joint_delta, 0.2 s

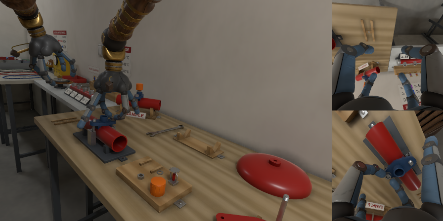R joints 15 60 -115 80 61 -64 -20, 573 44 976, 0 0 -100, -14 99 0, 22, tips 0 -20 162, 129 0 171, 0 22 163, -126 0 172. L joints -63 49 127 123 -16 -75 -120, 500 406 1086, 39 15 -91, -70 69 -19, 110, tips 0 65 179, 64 0 179, 0 -65 179, -65 0 178. Torso joints 721. Base. Camera 199 -593 1238, 69 67 -29, 71 -69 9

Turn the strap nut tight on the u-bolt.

R483528467500529531272501t500500500i512500491m500500500r483500487 L500500501499501501500501t500500500i500500500m500500500r500500500 T501 B500500500
